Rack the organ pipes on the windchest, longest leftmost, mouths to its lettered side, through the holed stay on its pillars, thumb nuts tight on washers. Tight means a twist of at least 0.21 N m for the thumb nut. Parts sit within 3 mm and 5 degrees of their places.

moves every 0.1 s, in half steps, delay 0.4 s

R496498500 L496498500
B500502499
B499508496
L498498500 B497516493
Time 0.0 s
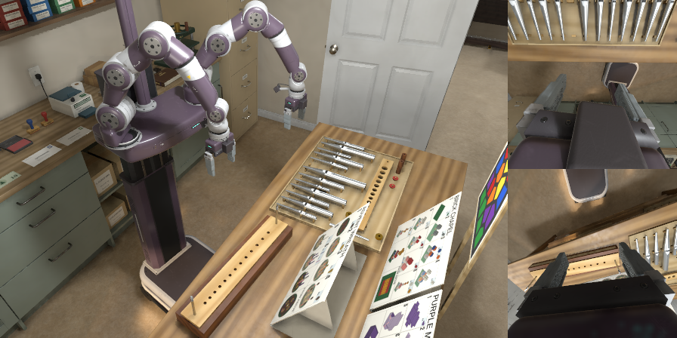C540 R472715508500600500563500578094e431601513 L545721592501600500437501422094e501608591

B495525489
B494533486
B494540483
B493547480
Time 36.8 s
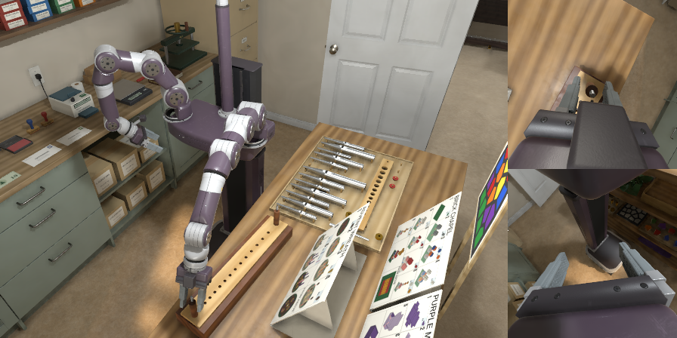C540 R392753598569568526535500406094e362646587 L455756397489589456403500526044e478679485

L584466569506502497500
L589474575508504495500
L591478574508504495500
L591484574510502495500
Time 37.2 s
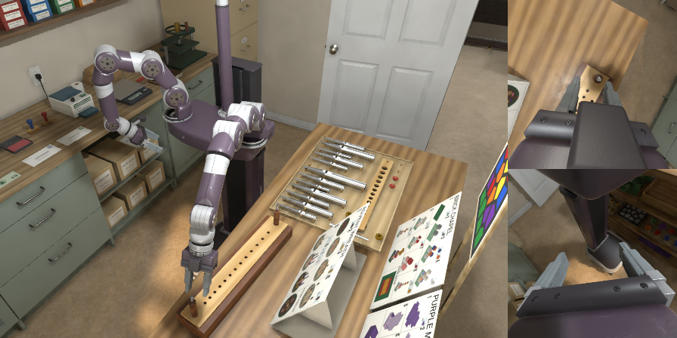C540 R392753598569568526535500406094e362646587 L461744402489589457404501527044e481666488

L591488574510502495522
L591490576508504495500
L591492574508504495500
L591496576508502495500
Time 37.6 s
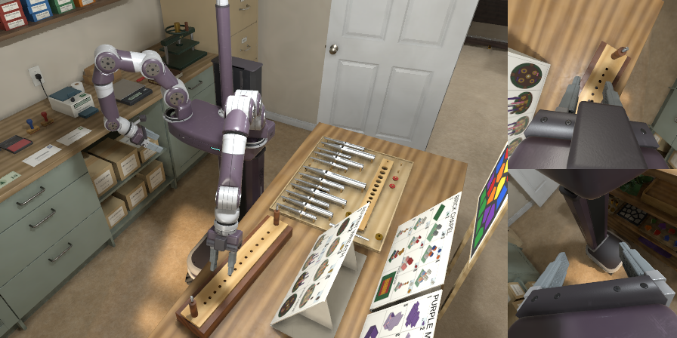C540 R392753598569568526535500406094e362646587 L480739417490591460404502529044e490649496

L591498576508502495500
L591498574508504495500
L591500574510504495500
L591504574508502495500
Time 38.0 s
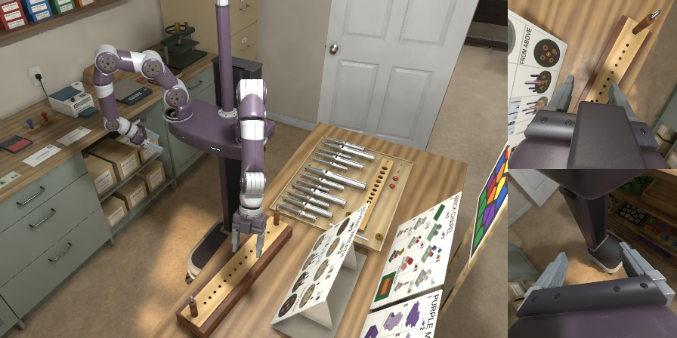C540 R392753598569568526535500406094e362646587 L500737434492593465405504531066e502638506

L591506576508502495500
L591508576508502495500
L591508576508504495500
L591512576508504495500
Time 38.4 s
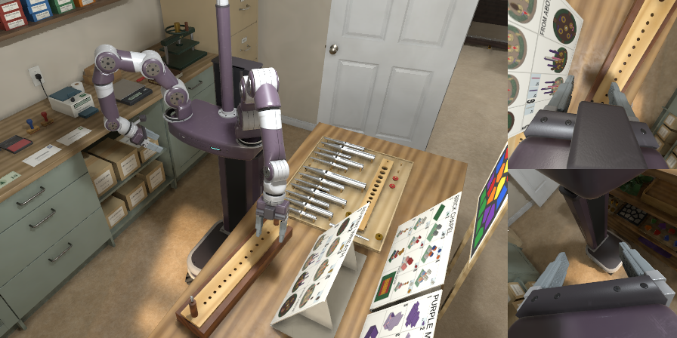C540 R392753598569568526535500406094e362646587 L519737449494595470406505534066e511633514

L591514576508502495500
L591516574508502495500
L593516574507502493500
L591518574507504493500
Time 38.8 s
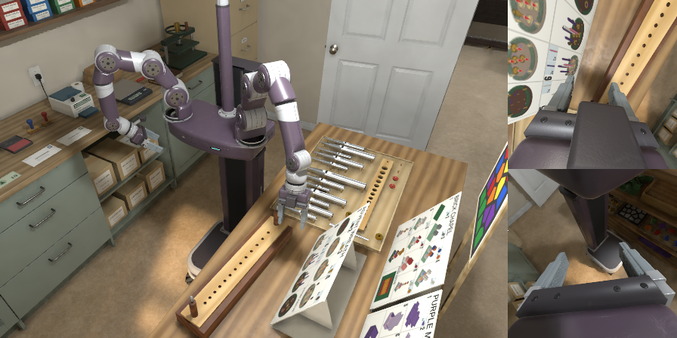C540 R392753598569568526535500406094e362646587 L538739465496596474407506537066e519632521

L591520574508504495500
L591522574508502495500
Re502500500 L589524573507502493500e556514517
L589526573507502493500
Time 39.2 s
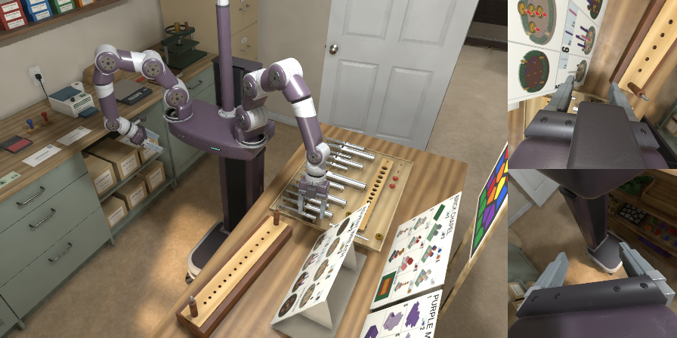C540 R392753598569568526535500406094e362646587 L556743480499598478408507539066e529633526

L589528573507502493500
L589532573508504495500
L587532573508504495500
L589532573505502494500
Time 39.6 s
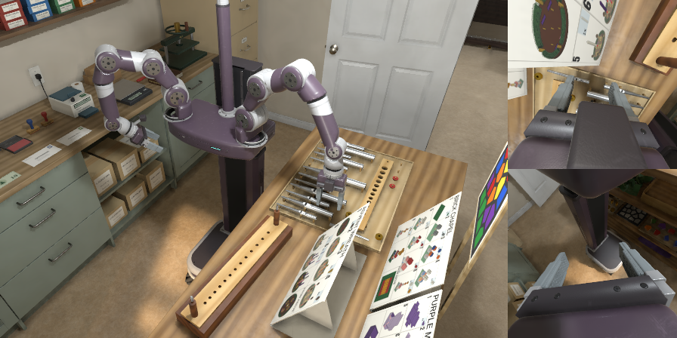C540 R392753598569568526535500406094e362646587 L572747493501598482409508541066e537635529

L586534571505502494500
L586538571507502493500
L584542571507502493500
L584544569507502493500
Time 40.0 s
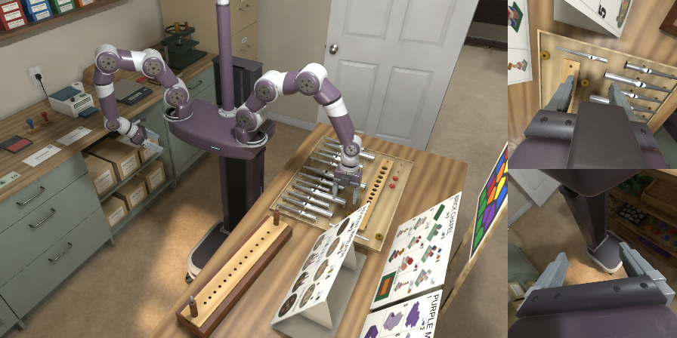C540 R392753598569568526535500406094e362646587 L591753507502599487410508543066e549642534

L582546567506504495500
L578546566505504494500
L571544560505502494500
L554532546
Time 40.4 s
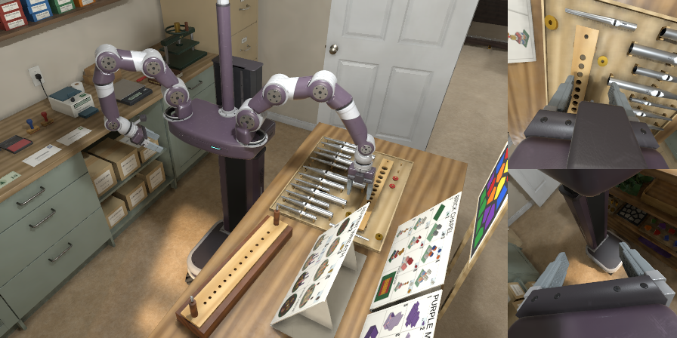C540 R392753598569568526535500406094e362646587 L608761522505599491411509545066e560651540

L535522529504500496500
L517510515
L505502506502500498500
hold
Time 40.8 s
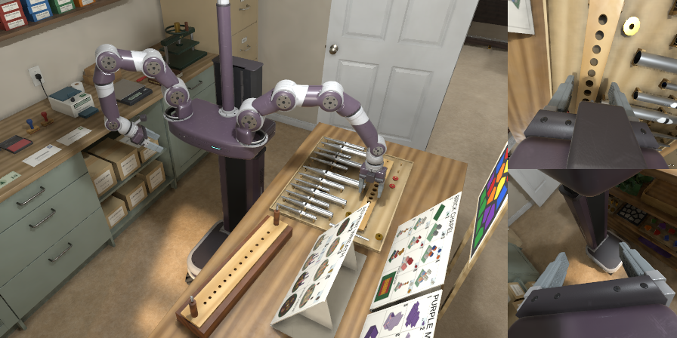C540 R392753598569568526535500406094e362646587 L624770534507600494412509547066e569664547

hold
hold
hold
L498500498
